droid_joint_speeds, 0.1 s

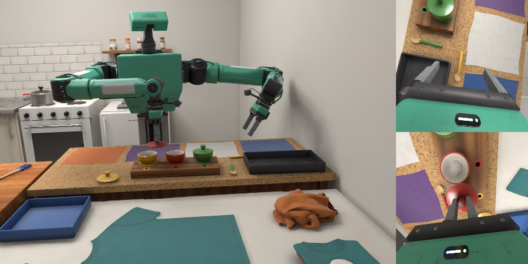R joints 87 17 -89 96 -93 91 -6, 558 7 138, 0 -1 -100, 100 -10 0, 21. L joints 55 79 -57 105 112 -80 105, 492 407 130, -4 -50 -86, -100 10 -1, 110. Torso joints 661. Base. Camera 1919 -21 503, -96 14 -25, 15 99 -3

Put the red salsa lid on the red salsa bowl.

[-0.02, -0.40, -0.02, -0.32, -0.03, -0.02, 0.09, 0.85, 0.00, 0.00, 0.00, 0.00, 0.00, 0.00, 0.01, 0.00, 0.000, 0.000, 0.000, 0.00]
